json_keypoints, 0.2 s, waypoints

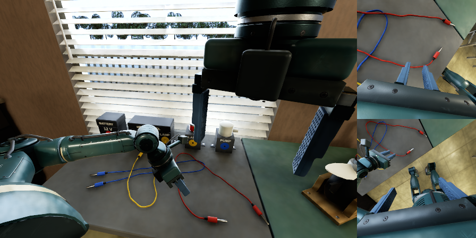R 284 49 370, 0 0 -100, 0 -100 0, 110. L 398 193 70, 20 -43 -88, -65 -73 21, 32. Base. Camera 109 45 491, 77 44 -47, 50 -87 0
{"right": {"points": [284.1, 49.1, 489.9, 284.2, 114.1, 369.9, 284.1, -15.9, 369.9]}, "left": {"points": [374.1, 244.8, 175.7, 381.3, 173.9, 75.7, 414.7, 211.6, 64.7]}, "base": [0.0, 0.0, 0.000]}

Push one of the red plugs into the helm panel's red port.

{"right": {"points": [284.2, 48.9, 489.5, 284.2, 114.0, 369.5, 284.1, -16.0, 369.5]}, "left": {"points": [374.7, 203.6, 176.3, 374.2, 135.8, 74.0, 413.7, 167.9, 65.5]}, "base": [0.2, 0.1, 0.000]}
